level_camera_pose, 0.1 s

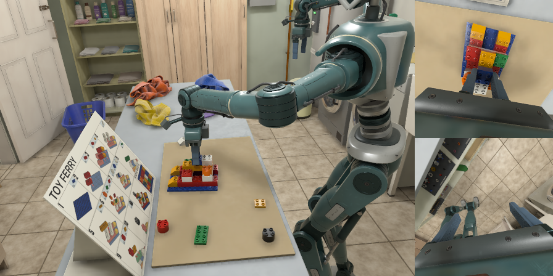R 404 395 1536, 0 100 0, 52 0 85, 110. L -65 551 906, 1 100 1, 4 -1 100, 31. Base. Camera 644, -3 47 88, 100 5 0
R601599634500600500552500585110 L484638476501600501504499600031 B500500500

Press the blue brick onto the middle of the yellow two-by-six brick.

L484641476500600500504500600021
